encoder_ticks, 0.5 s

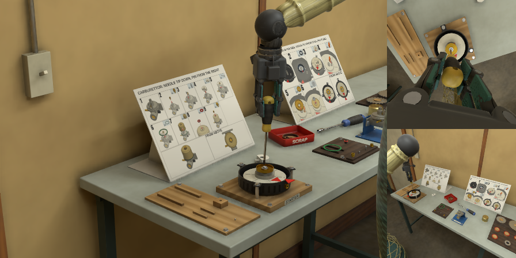R joints 138 40 47 121 -62 -67 -77, 614 -156 257, 1 0 -100, -67 -75 -1, 31. Torso joints 654. Camera -315 1297 809, 60 -73 -34, -77 -63 -1
3623,2501,2579,3421,1342,1285,1172,31,654

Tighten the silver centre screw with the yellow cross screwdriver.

3552,2547,2667,3418,1294,1222,531,0,655
